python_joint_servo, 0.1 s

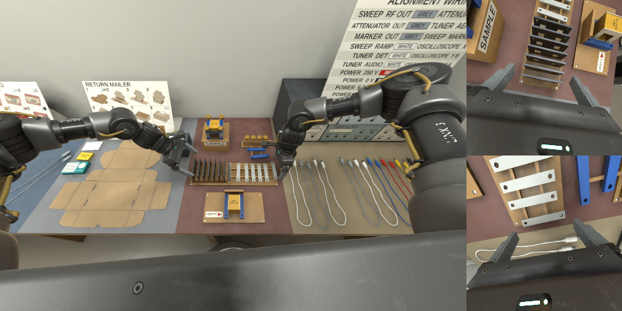R joints 92 30 -122 103 -59 -5 74, 489 -244 61, 0 0 -100, 100 -5 0, 110. L joints 83 40 -106 100 -42 12 56, 508 143 105, -4 -58 -82, -100 8 0, 110. Torso joints 784. Base. Head -4 54. Camera 123 -6 670, 58 -5 -81, -8 -100 0
right.servo_j([1.613, 0.528, -2.132, 1.804, -1.035, -0.084, 1.298])
right.gripper.move(0.110)
left.servo_j([1.451, 0.691, -1.851, 1.738, -0.727, 0.207, 0.973])
left.gripper.move(0.110)
torso.move(0.784)
base.move(0.000, 0.000, 0.000)
head.move(-0.077, 0.944)

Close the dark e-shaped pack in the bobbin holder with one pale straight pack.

right.servo_j([1.613, 0.528, -2.132, 1.804, -1.035, -0.083, 1.297])
left.servo_j([1.431, 0.686, -1.856, 1.723, -0.716, 0.200, 0.954])
